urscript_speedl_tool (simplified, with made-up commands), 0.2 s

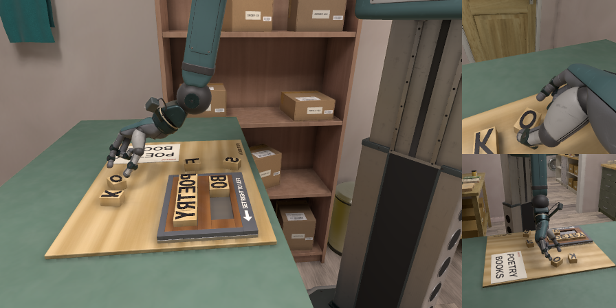R -256 302 628, -40 79 -47, -76 0 65, 36, tips 15 12 124, 15 81 125, 6 43 74. Base. Camera 359, 0 39 92, 100 0 0

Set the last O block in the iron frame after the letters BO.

speedl(in_tool([-0.008, 0.003, 0.051, 0.02, -0.02, -0.03]), a=5)
rq_move(174)
set_thumb([0.000, 0.000, 0.000])
set_index([0.000, -0.010, 0.000])
set_middle([0.000, 0.000, 0.000])
set_base([0.000, 0.000, 0.00])
